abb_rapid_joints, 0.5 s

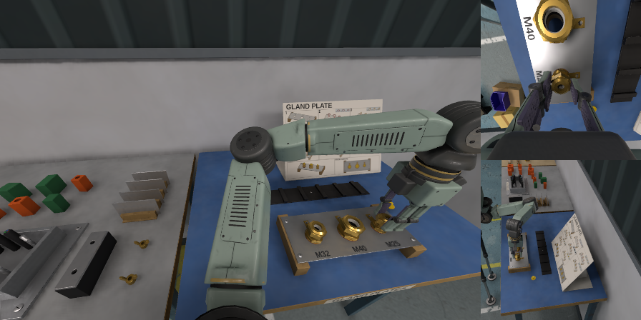R joints 9 107 71 101 69 104 -20, 436 -411 970, 0 0 -100, 100 -10 0, 31. Torso joints 577. Base. Camera 243 -11 1323, 81 -11 -58, -13 -99 0
MoveAbsJ [8.9,107.5,71.0,101.2,68.6,104.3,-20.0], vmax, fine, tool0;
g_MoveTo 31.5;
Set_torso [577.3];
Set_base [0.0,0.0,0.0];

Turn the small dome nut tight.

MoveAbsJ [9.3,106.3,70.2,101.3,69.5,105.3,42.8], vmax, fine, tool0;
g_MoveTo 25.8;
Set_base [0.0,-0.1,0.0];
